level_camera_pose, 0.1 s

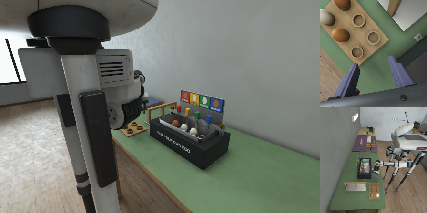R -133 335 851, -7 96 27, 98 1 20, 55. Base. Camera 1275, 0 33 94, 100 1 0
R467584463493596527598501520055 B500500500

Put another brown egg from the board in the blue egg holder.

R454589469487595528591501541055
